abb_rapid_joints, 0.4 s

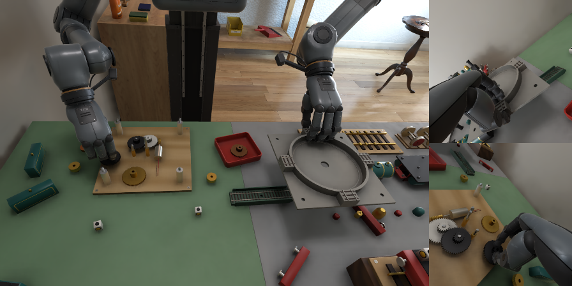R joints -12 38 -11 124 32 -64 4, 471 -269 43, 0 0 -100, 93 36 0, 2, tips 15 32 123, 24 57 124, 6 44 70, -13 41 62. L joints 44 88 -82 131 -2 -47 100, 519 226 124, 25 -1 -97, -97 7 -25, 20, tips 16 -25 123, 25 -62 124, 6 -61 124, -14 -67 121. Torso joints 687. Base. Camera 903 -113 510, -68 18 -71, 17 98 9
T_ROB_R: MoveAbsJ [-11.6,37.6,-11.1,124.1,31.7,-63.6,4.5], vmax, fine, tool0;
T_ROB_R: g_MoveTo 1.5;
T_ROB_R: Set_thumb [15.5,32.2,123.0];
T_ROB_R: Set_index [24.4,56.9,124.5];
T_ROB_R: Set_middle [5.6,43.6,69.9];
T_ROB_R: Set_ring [-13.2,40.7,61.9];
T_ROB_L: MoveAbsJ [43.7,87.8,-82.2,130.7,-2.3,-46.5,99.5], vmax, fine, tool0;
T_ROB_L: g_MoveTo 19.8;
T_ROB_L: Set_thumb [16.1,-25.2,123.3];
T_ROB_L: Set_index [24.8,-61.6,124.5];
T_ROB_L: Set_middle [5.6,-61.4,124.3];
T_ROB_L: Set_ring [-14.4,-66.9,121.4];
Set_torso [686.9];
Set_base [0.0,0.0,0.0];

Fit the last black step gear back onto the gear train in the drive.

T_ROB_R: MoveAbsJ [-10.3,39.9,-8.6,129.5,35.2,-69.2,5.9], vmax, fine, tool0;
T_ROB_R: g_MoveTo 0.3;
T_ROB_R: Set_thumb [17.5,41.7,120.6];
T_ROB_R: Set_index [23.4,47.0,121.4];
T_ROB_R: Set_middle [5.6,43.6,66.0];
T_ROB_R: Set_ring [-13.3,40.7,58.1];
T_ROB_L: MoveAbsJ [43.4,87.9,-82.0,130.8,-3.1,-46.6,100.1], vmax, fine, tool0;
T_ROB_L: g_MoveTo 4.8;
T_ROB_L: Set_thumb [20.8,-63.2,108.3];
T_ROB_L: Set_index [22.9,-37.6,113.2];
T_ROB_L: Set_middle [5.6,-47.8,117.6];
T_ROB_L: Set_ring [-13.4,-60.3,119.4];
